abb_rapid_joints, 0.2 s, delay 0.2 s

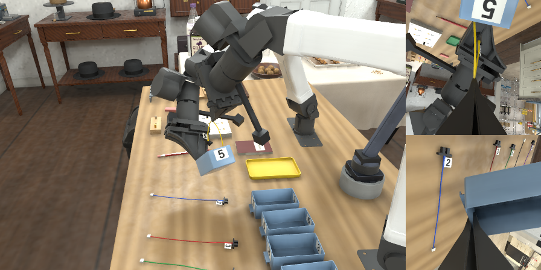R joints 26 25 91 34 51 22, 401 3 98, 6 74 -67, -29 66 69, 1. L joints 34 3 84 51 71 -22, 375 38 236, 34 -63 -70, 89 45 3, 0. Camera 403 673 558, 0 -87 -50, -100 2 -3
T_ROB_R: MoveAbsJ [26.4,25.1,91.4,33.7,50.9,21.6], vmax, fine, tool0;
T_ROB_R: g_MoveTo 0.5;
T_ROB_L: MoveAbsJ [34.1,3.3,83.8,50.7,70.6,-22.3], vmax, fine, tool0;
T_ROB_L: g_MoveTo 0.0;

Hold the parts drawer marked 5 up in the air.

T_ROB_R: MoveAbsJ [27.3,25.1,88.3,36.7,53.7,20.2], vmax, fine, tool0;
T_ROB_R: g_MoveTo 0.0;
T_ROB_L: MoveAbsJ [38.3,11.3,78.0,59.6,78.4,-25.8], vmax, fine, tool0;
